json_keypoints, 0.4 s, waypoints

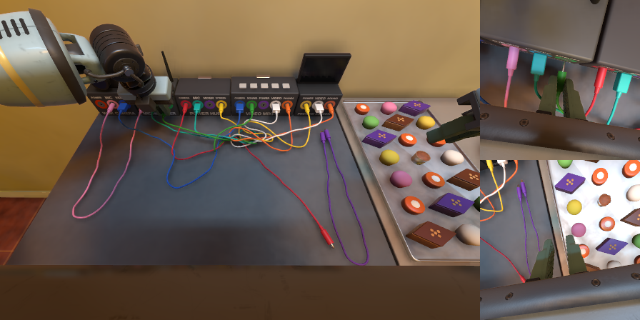R 414 -346 185, 35 1 -94, 0 -100 -1, 19. L 622 219 56, 35 0 -94, 0 -100 0, 11. Base. Head 0 55. Camera 193 0 430, 57 0 -82, 0 -100 0
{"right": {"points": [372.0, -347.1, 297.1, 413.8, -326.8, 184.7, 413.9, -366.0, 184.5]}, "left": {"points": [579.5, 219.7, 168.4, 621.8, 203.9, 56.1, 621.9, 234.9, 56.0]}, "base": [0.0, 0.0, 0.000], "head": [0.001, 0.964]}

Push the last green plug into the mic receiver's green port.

{"right": {"points": [372.2, -347.2, 297.0, 414.0, -326.8, 184.6, 414.1, -366.0, 184.4]}, "left": {"points": [594.2, 219.1, 167.4, 636.7, 208.7, 55.2, 636.8, 228.7, 55.2]}, "base": [0.1, 0.0, 0.000], "head": [0.001, 0.963]}
